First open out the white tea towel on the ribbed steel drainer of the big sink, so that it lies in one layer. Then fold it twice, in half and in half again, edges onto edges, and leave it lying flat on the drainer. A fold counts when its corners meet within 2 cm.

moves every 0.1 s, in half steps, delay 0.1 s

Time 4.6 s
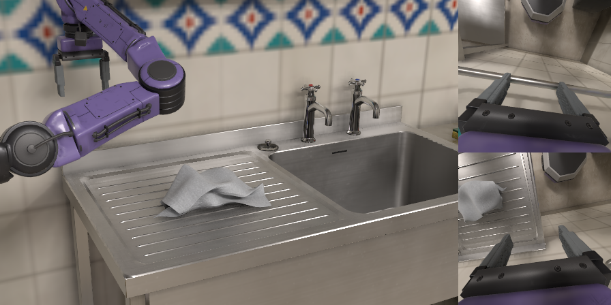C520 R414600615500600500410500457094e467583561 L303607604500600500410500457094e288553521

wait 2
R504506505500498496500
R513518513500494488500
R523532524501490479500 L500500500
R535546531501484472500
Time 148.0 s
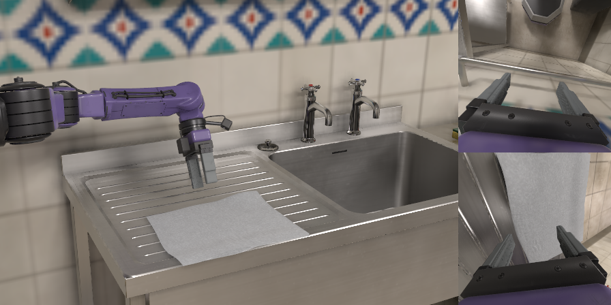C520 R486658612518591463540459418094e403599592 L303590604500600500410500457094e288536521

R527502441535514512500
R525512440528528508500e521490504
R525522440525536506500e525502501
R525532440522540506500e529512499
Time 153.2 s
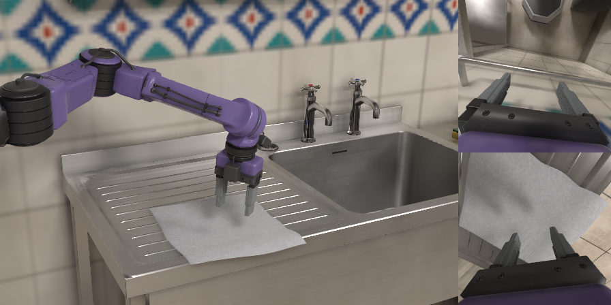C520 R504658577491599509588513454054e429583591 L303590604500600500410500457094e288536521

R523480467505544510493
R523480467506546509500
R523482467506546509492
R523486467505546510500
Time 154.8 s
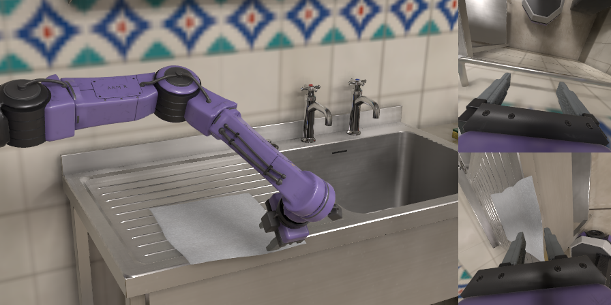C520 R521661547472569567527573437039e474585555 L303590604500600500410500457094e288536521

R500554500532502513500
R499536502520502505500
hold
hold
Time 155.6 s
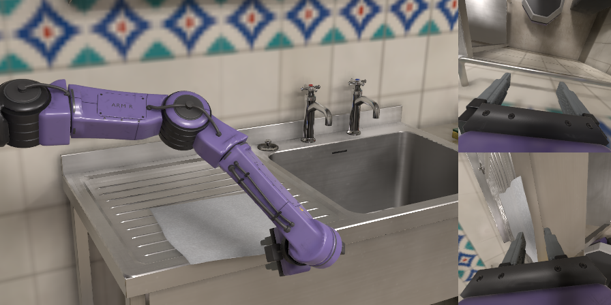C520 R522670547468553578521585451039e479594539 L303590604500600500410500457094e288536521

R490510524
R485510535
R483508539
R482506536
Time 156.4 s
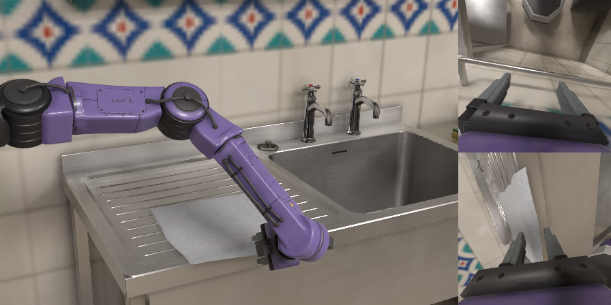C520 R517672557468553578521585451039e477591546 L303590604500600500410500457094e288536521

R495498511500500500475
R498496503
R500494500500500500487
R499494497
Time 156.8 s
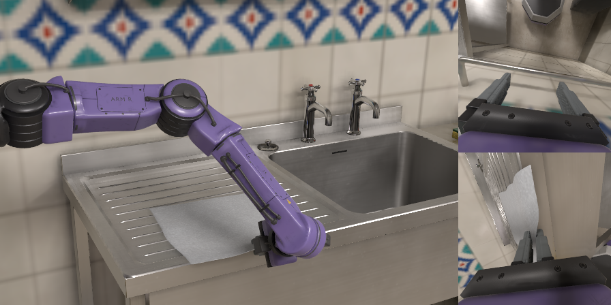C520 R516672559468553579521585451006e477590548 L303590604500600500410500457094e288536521

R500498496
hold
R501502498494498499500
R499494502481498493500
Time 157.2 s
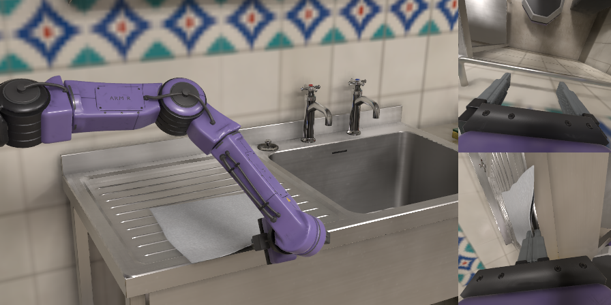C520 R516670560468552579520586452003e477590548 L302590603500600500410500457094e288536521

R497484505468500487500
R496476507458500484500
R493474507458500484500
R494480506470500488500
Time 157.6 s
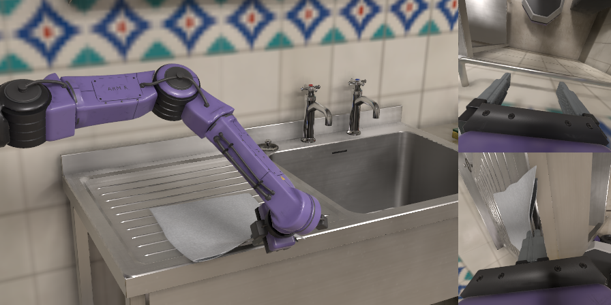C520 R516667560472567569526574438003e473584557 L303590604500600500410500457094e288536521

hold
hold
hold
hold
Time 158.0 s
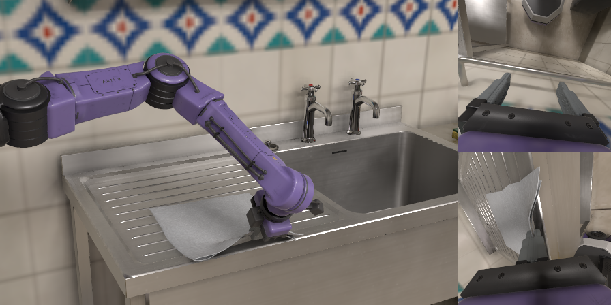C520 R515665561475575562529567431003e468581564 L303590604500600500410500457094e288536521

hold
hold
R498494503485500493500
R498490503471498487500
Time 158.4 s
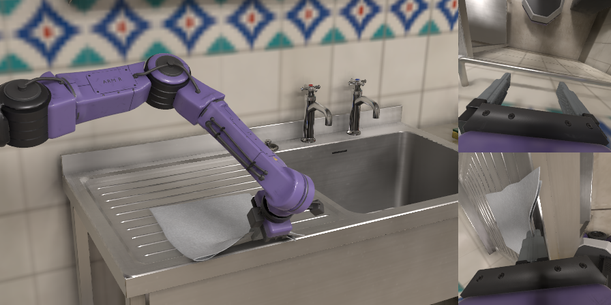C520 R515665561475576561529566430003e467580565 L303590604500600500410500457094e288536521

R498484508459498482500
R496484507457498483500
R495482509457500483500
R496482507457500483500
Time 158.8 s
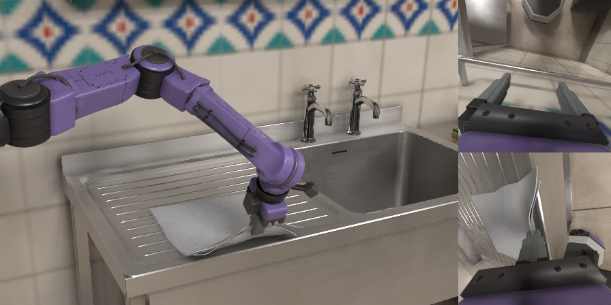C520 R515663562482589543535546418003e459578573 L303590604500600500410500457094e288536521

R496482507458500481500
R496482507458498481500
R493476512457500483500
R491470518457500483500
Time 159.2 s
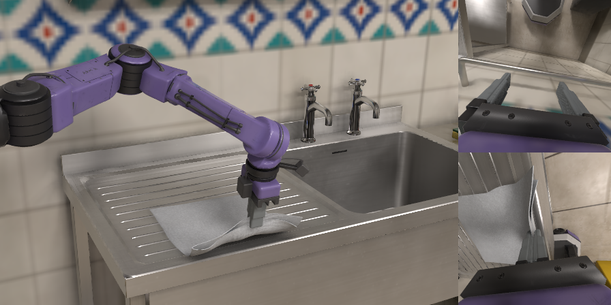C520 R514660563493598519539520410003e446579583 L303590604500600500410500457094e288536521

R489466526457500483500
R488464528457500483500
R488464528457500483500
R487464529458500481500
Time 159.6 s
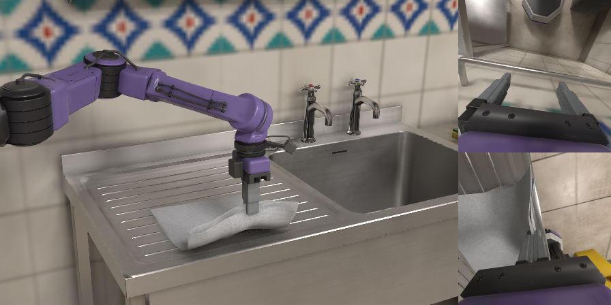C520 R512654567503600492539492408003e432584590 L303590604500600500410500457094e288536521

R484462537458500481500
R478460547459500482500
R473458559465500485500
R469460565473500490500
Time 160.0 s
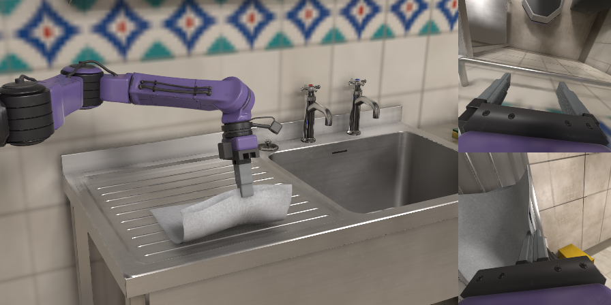C520 R509647574514594468537465414003e419591593 L303590604500600500410500457094e288536521

R465464575492500498500
R464474581512500507500
R464488581529500513500
R466502578537500516500
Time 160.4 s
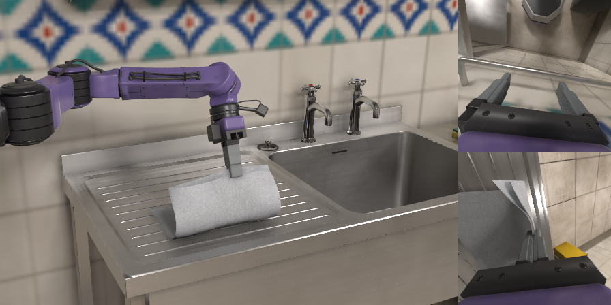C520 R503641588515592465536462415003e412591594 L303590604500600500410500457094e288536521

R467518573539500517500
R468528572537500516500
R470542568528500512500
R472552565
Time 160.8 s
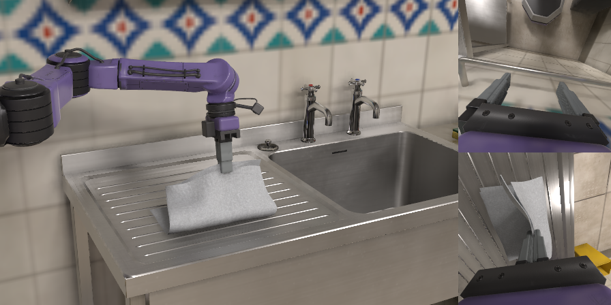C520 R497646602505599488539487409003e412584594 L303590604500600500410500457094e288536521

R472564560502500501500
R474568557495500497500e488556497
R478564547491500495500
R483554534491500495500
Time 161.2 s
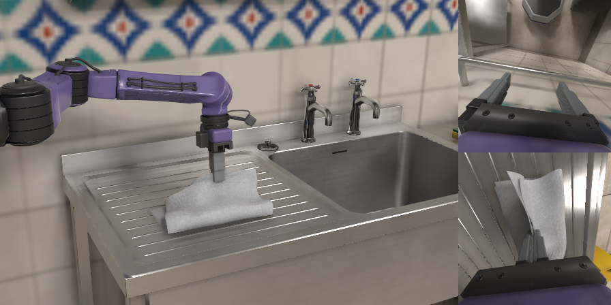C520 R493657612506599487539485409003e410592593 L303590604500600500410500457094e288536521

R490534520
R496516507497500498500
hold
hold
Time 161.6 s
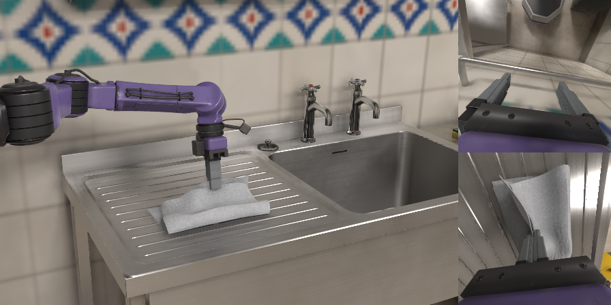C520 R491661615507598484539482409003e410596593 L303590604500600500410500457094e288536521

hold
hold
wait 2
R496508507489498495500
R494516513477498491500
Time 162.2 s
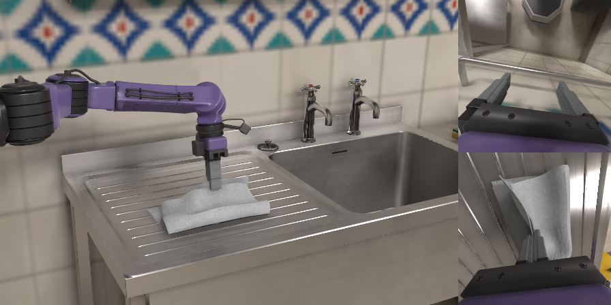C520 R491661615507598484539482410003e410596593 L303590604500600500410500457094e288536521

R490524520469498486500
R492526521467498485500
R490526520467498485500
R493528519468498487500
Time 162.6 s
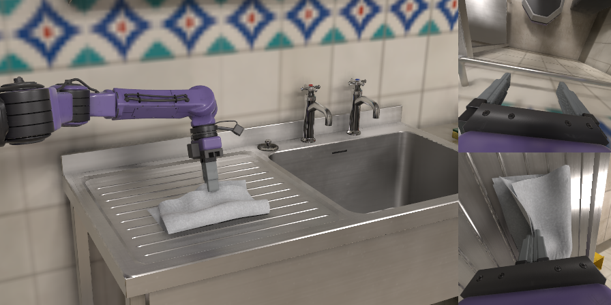C520 R490665618517592464537460416003e412603592 L302590604500600500410500457094e288536521

R493526519468498487500
R494526517471498487500
R495518511480498490500
hold
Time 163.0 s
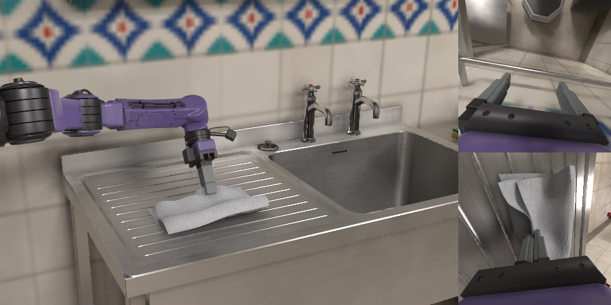C520 R489669621523583449534444425004e417606590 L303590604500600500410500457094e288536521

hold
hold
hold
hold
R499502502502500501510
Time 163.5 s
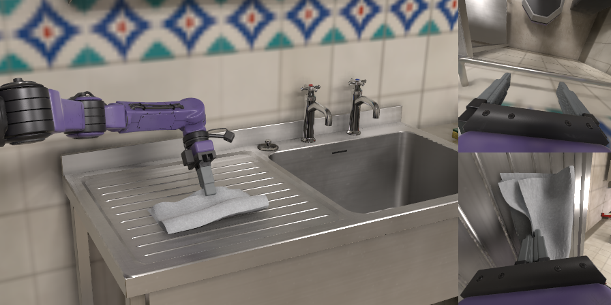C520 R488669621525581447534442426004e420608589 L303590603500600500410500457094e288536521

R500502500502500501513
R500500500
R500494500
R495482511
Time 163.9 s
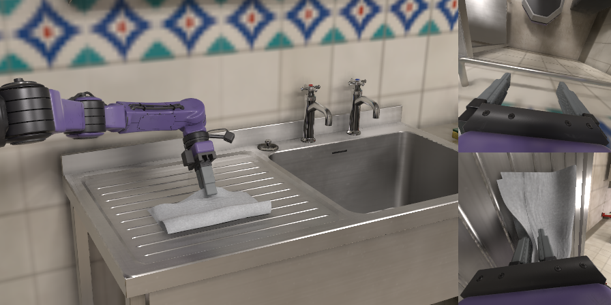C520 R488669621524582448534442426017e419608589 L303590604500600500410500457094e288536521

R490468524
R487456532502500501500
R491448530505500503496
R514442508516500508500
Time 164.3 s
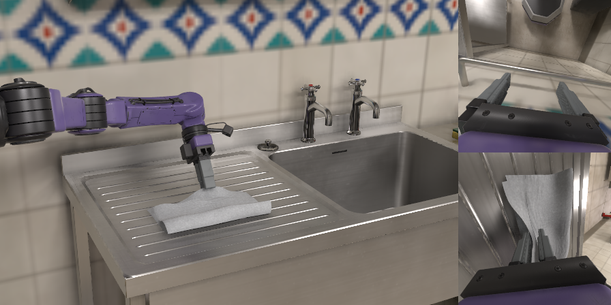C520 R487664625524582448534443426017e421604590 L303590604500600500410500457094e288536521

R538436484528500512496
R560436460536500518500
R569444446538500519500
R580466434536500518500
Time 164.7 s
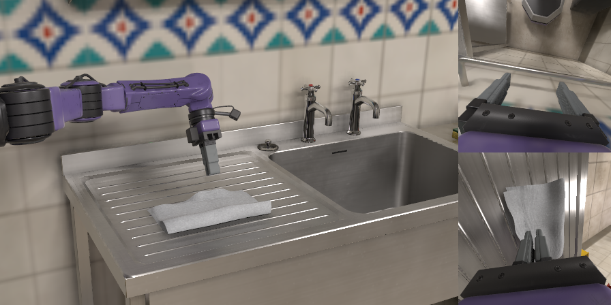C520 R492654624519590460538456419009e417597592 L303590604500600500410500457094e288536521

R586490429533498515491
R590508426529498513500
R587512427529498511500
R573512439524498510500
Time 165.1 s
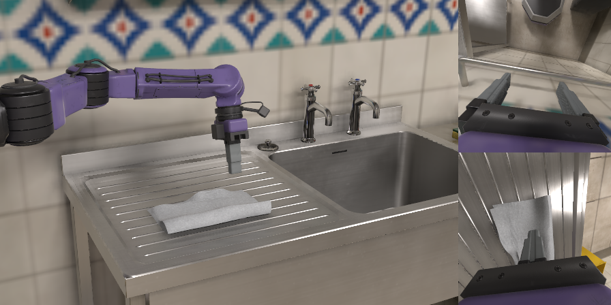C520 R506651612509597479542477412000e424590592 L303590604500600500410500457094e288536521

R555508452519498507500
R530504474
hold
R501500498
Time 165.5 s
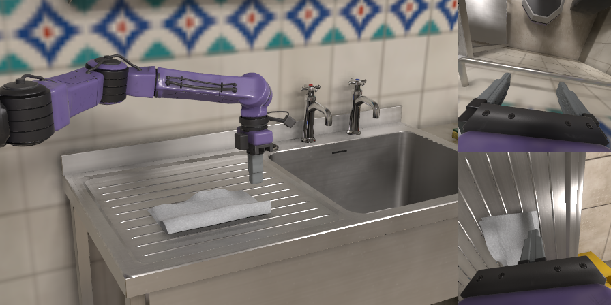C520 R517653603504600492544491410000e433587590 L303590603500600500410500457094e288536521

hold
hold
R511516490507500504500e516506493
R519532481515500507500e528508489
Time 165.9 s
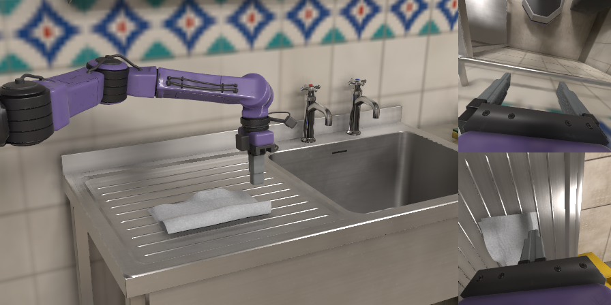C520 R517653603504600492544491411000e434587589 L303590604500600500410500457094e288536521

R527546475520502510500
R526552476520502510500
R517550487515500507500
R507546497
